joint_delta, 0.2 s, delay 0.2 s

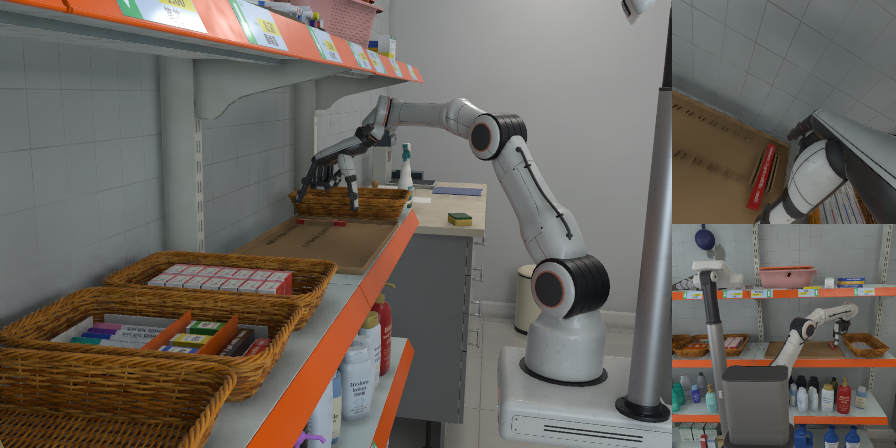R joints 45 32 58 13 75 -66, 661 -407 66, 8 13 -99, 99 -11 7, 99, tips 22 -15 175, 21 149 176, 9 62 105, -14 57 94, -30 56 85. Torso joints 404. Base. Camera 226 1349 357, 22 -96 -19, -97 -23 1

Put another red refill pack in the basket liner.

R483547440462576446499i500500500m500500500r500500500l500500500
